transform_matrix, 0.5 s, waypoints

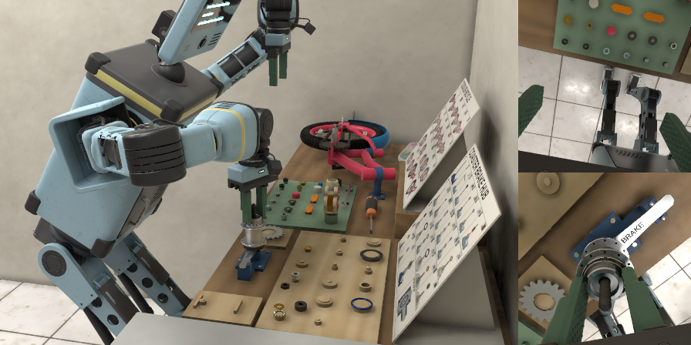R 392 -196 117, 0 0 -100, -50 -87 0, 33. L 354 213 354, 0 0 -100, 0 -100 0, 110. Base. Camera 715 -1389 627, -24 92 -32, 97 25 -1
right matrix: 0.868 -0.497 0.004 0.392 -0.497 -0.868 0.002 -0.196 0.002 -0.004 -1.000 0.117; gripper: 0.033
left matrix: 1.000 0.003 0.001 0.354 0.003 -1.000 0.000 0.213 0.001 0.000 -1.000 0.354; gripper: 0.110
base: 0.000 0.000 0.000

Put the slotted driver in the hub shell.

right gripper: 0.044
